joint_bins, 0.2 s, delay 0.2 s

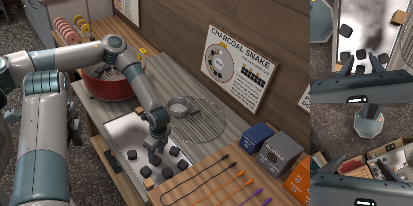R joints 114 25 -77 124 -58 97 -77, 381 -80 442, 0 0 -100, 0 100 0, 128. L joints 88 35 -113 92 88 -66 19, 617 208 54, -1 0 -100, 62 78 0, 57. Torso joints 678. Base. Camera 577 -454 1034, 3 72 -70, 100 0 3

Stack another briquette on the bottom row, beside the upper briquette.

128 128 128 127 128 128 128 255 126 128 128 126 127 131 125 115 128 127 127 128
